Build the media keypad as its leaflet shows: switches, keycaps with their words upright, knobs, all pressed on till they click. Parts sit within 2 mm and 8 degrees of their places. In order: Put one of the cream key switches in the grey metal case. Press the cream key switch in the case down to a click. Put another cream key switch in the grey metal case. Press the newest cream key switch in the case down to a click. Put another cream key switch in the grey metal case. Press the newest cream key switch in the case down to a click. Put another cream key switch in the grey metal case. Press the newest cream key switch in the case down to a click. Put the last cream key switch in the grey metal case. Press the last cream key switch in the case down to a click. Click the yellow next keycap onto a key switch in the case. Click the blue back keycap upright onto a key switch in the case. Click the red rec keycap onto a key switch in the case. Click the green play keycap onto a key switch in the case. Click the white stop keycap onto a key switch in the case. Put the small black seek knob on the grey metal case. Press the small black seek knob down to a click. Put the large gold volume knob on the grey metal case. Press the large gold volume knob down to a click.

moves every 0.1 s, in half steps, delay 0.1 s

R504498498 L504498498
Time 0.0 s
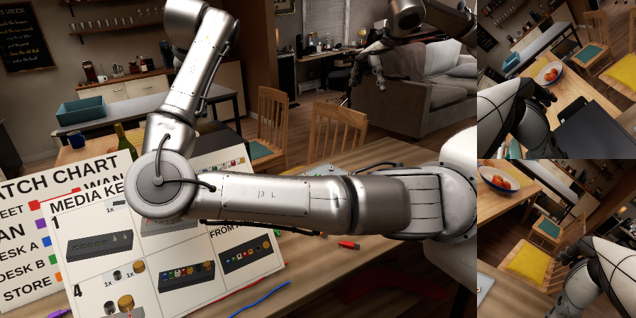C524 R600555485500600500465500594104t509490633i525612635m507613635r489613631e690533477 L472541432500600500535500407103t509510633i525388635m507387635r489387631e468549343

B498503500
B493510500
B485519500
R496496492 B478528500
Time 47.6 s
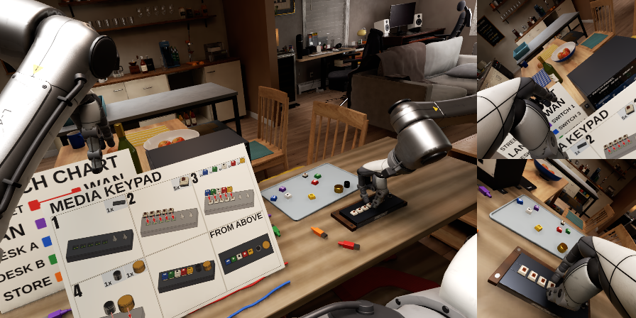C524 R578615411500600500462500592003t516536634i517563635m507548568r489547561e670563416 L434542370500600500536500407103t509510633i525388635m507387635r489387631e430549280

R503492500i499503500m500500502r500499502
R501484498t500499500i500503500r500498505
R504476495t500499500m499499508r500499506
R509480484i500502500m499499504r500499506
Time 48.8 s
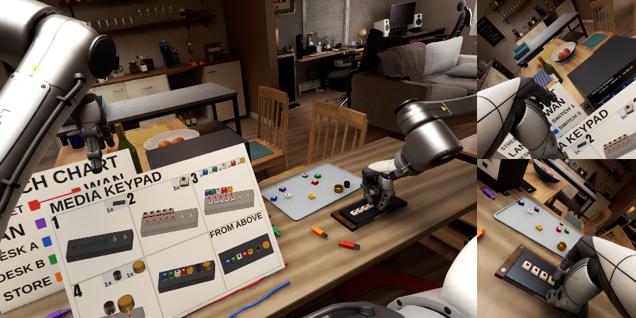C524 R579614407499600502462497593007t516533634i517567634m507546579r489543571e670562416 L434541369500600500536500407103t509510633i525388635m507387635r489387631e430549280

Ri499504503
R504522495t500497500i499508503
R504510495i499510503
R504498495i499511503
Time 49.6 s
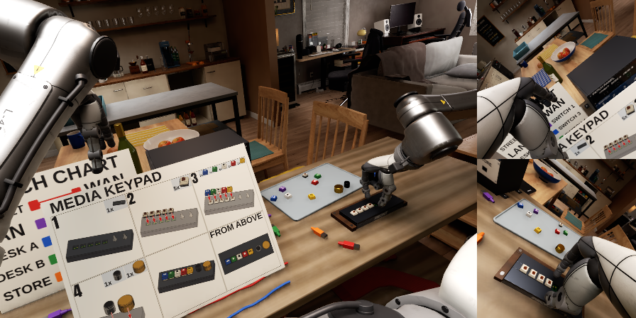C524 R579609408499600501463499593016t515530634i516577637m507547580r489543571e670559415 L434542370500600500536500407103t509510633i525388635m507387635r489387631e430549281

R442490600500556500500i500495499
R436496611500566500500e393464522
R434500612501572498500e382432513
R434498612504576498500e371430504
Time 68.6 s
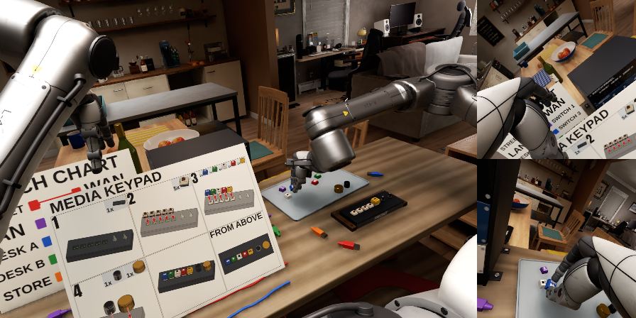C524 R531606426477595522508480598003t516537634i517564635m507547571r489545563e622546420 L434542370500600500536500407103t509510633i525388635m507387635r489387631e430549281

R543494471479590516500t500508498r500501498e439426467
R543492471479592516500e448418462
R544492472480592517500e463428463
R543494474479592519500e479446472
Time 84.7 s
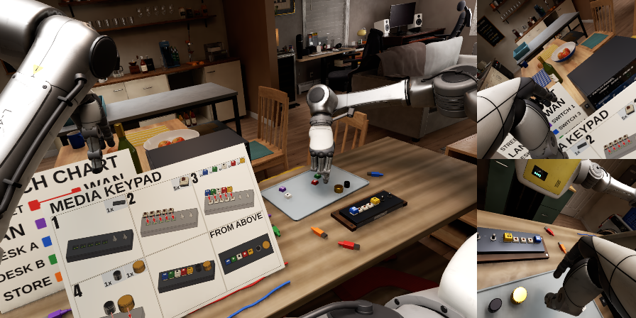C524 R554607439501600499463499407017t515528634i516573635m507548577r489543571e631549421 L434542370500600500536500407103t509510633i525388635m507387635r489387631e430549280

R484524565504562501500e506516502
R493526539503542503500m500500502
R497518519503522503500m500499501
Rm500499501
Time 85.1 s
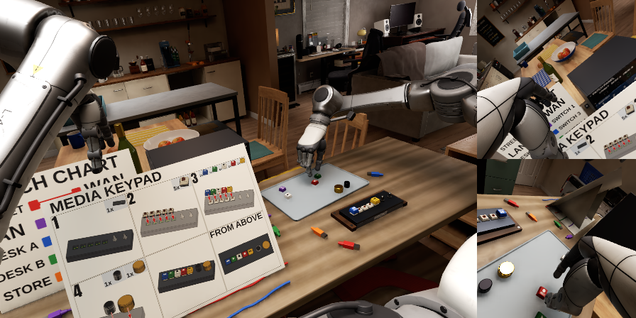C524 R550611454501600499426500433016t515528634i516573635m507548579r489543571e632553422 L434542370500600500536500407103t509510633i525388635m507387635r489387631e430549280

R501500498502502501500m500499501
hold
R503502497
R507520495502500501500
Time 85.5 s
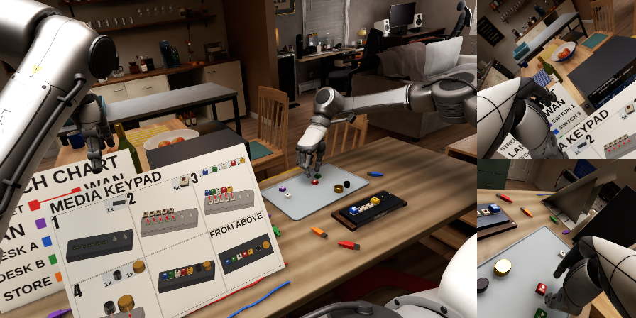C524 R549612455500600499423500436016t515528634i516573635m507547580r489543571e632553422 L434542370500600500536500407103t509510633i525388635m507387635r489387631e430549280

R509538492t500501500
R508536494t501505500i500497500
R504522495
R503510497t501504500i500497500
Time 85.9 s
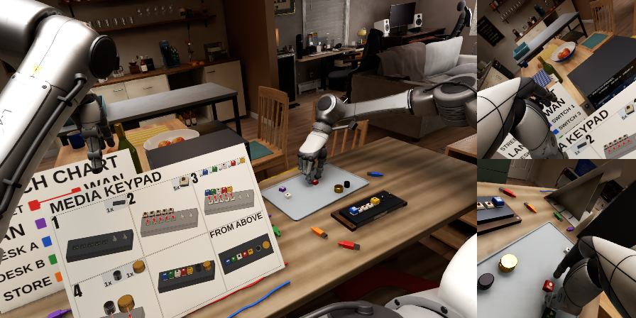C524 R550619454500600500423500436014t515529634i516573635m507547580r489543571e634556422 L434542370500600500536500407103t509510633i525388635m507387635r489387631e430549280

Rt500504500i500496500
hold
Rt500504500i500496500
Rt501505500i501496500
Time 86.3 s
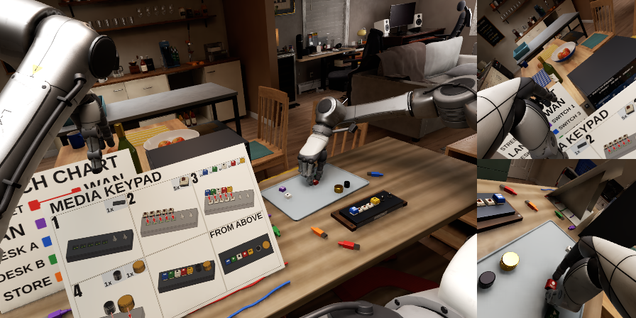C524 R550620454500600500423500436008t516534634i516568635m507547580r489543571e634557422 L434541370500600500536500407103t509510633i525388635m507387635r489387631e430549280

Rt501505500
Rt501506500i500496501
Ri500498500
R503498497t501506498i500497499m500500499
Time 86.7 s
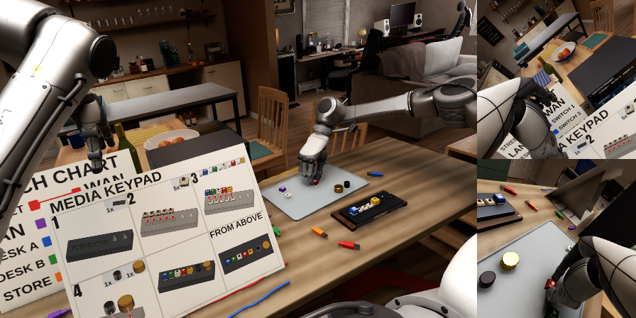C524 R550620454500600500423500436005t516535635i517565635m507547580r489543571e634556422 L434542370500600500536500407103t509510633i525388635m507387635r489387631e430549280

R503480497t501510497i501493497m500500497r500500497
R503458497502496501500t501512496i502490496m500500496
R510450485512464505500t501510496r500500497
R520458470524428509500t501512496i502489496m500500497r500500497
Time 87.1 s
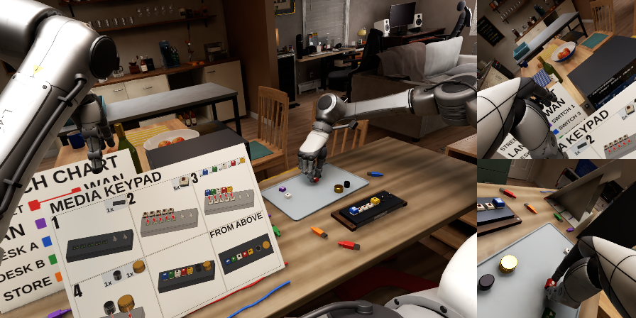C524 R550616454500600501424500435002t516538635i517565635m507547578r489543569e635554422 L434542370500600500536500407103t509510633i525388635m507387635r489387631e430549280

R525468461532408509500t501512497m500500497r500500497
R528478458534402503500t501512497i501489497m500500497r500500497
R528482458532402496500t501512497m500500497r500501497
R526486459530404489500t501512497m500500497r500501497
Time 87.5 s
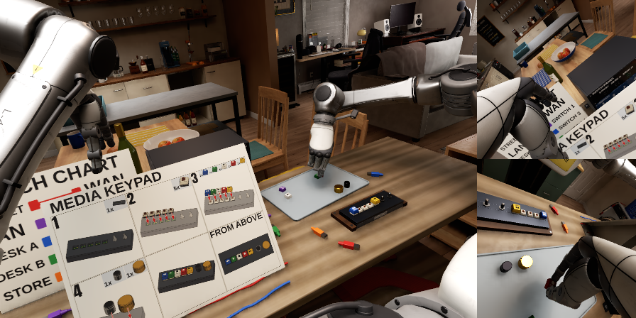C524 R554609448488597519475515405002t516538635i517564635m507547574r489543565e636547421 L434542370500600500536500407103t509510633i525388635m507387635r489387631e430549280

R525488461524406481500t501511496m500500497r500501497e468456489
R525490464518406476500t501511496m500500497e458458488
R524490465516406472500t500511496m500500497r500501498e458458485
R524492465516406472500t500511497m500501498
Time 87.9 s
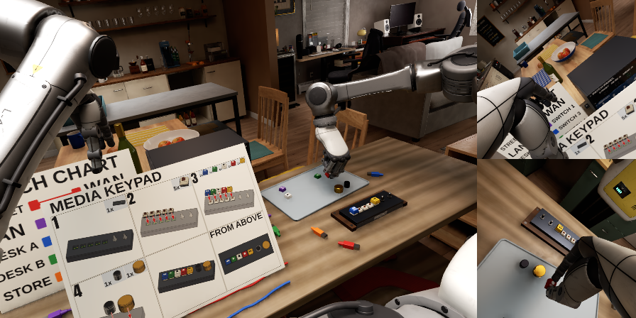C524 R559606440482595526543532416002t516538634i517564635m507547570r489545562e632538418 L434541370500600500536500407103t509510633i525388635m507387635r489387631e430549280

R522492464516406472500t500511497m500501498r500502499
R524494465516406472500t500511497
R523494467516406472500t500512496
R523496467518406473500t500512496e491458479
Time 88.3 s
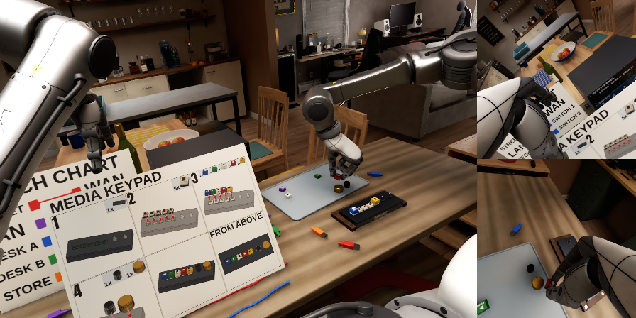C524 R564605433482595526591526468003t516538635i517564635m507548568r489547560e628529415 L434542370500600500536500407103t509510633i525388635m507387635r489387631e430549281

R522496464518408473500t500512496e497456479
R522496464518408473500t500511497e505460481
R524498465518406473500t500511497e513464482
R524498465515406473500t500511497e524466481
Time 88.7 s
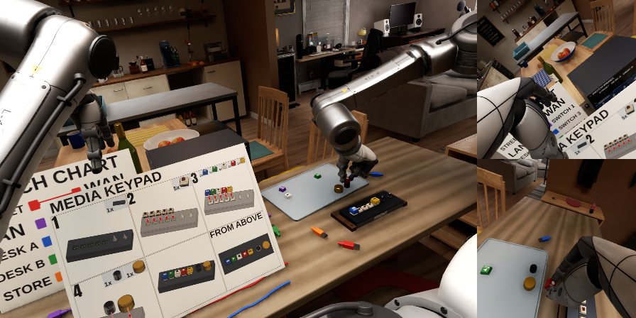C524 R568604426482595526592507538002t516538634i517564635m507548568r489547560e628520411 L434542369500600500536500407103t509510633i525388635m507387635r489387631e430549281

R523498467510408472500t500511496e534470481
R523500467506408471500t500511496e545474483
R521500468497406469500t500511497e569480483
R519500471487406468500t500511497e592488481
